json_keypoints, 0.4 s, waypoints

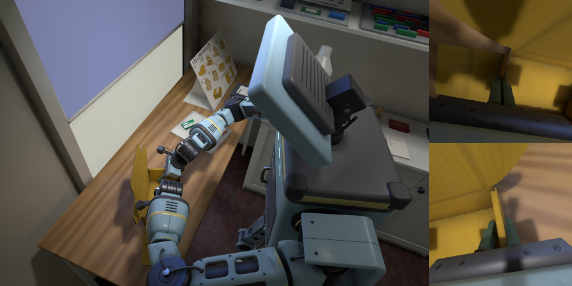R 492 -137 24, 55 12 -83, 19 -98 -1, 21. L 442 64 43, 23 4 -97, 18 -98 0, 2. Base. Camera 256 494 987, 3 -67 -74, -99 -14 8
{"right": {"points": [425.6, -151.0, 122.8, 487.8, -117.0, 23.9, 495.6, -156.8, 23.4]}, "left": {"points": [414.7, 59.7, 159.5, 444.3, 53.4, 42.8, 440.4, 75.1, 42.7]}, "base": [0.0, 0.0, 0.000]}

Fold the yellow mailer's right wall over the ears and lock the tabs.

{"right": {"points": [425.3, -152.7, 110.4, 490.1, -123.7, 12.5, 496.0, -153.5, 12.2]}, "left": {"points": [416.5, 59.9, 158.3, 445.4, 54.9, 41.5, 441.8, 74.6, 41.5]}, "base": [0.0, -0.1, 0.000]}
